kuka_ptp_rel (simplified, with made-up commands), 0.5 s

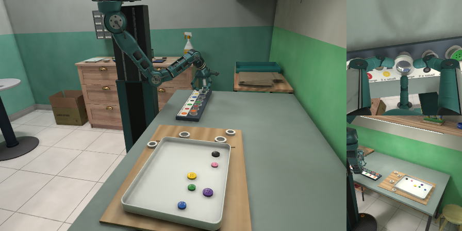R joints -122 25 94 10 -80 167, -195 404 67, 0 0 -100, 73 -68 0, 42, tips 0 -32 138, 25 15 137, -24 14 136. Torso joints 749. Base. Camera 1164 508 509, -89 -20 -41, -20 98 -4

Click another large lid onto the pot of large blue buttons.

PTP_REL {A1 -0.06, A2 -2.99, A3 0.39, A4 0.32, A5 4.79, A6 -0.65}
GRIP(27.4)
SET_middle({middle_x -1.3, middle_y -0.4, middle_z 0.3})
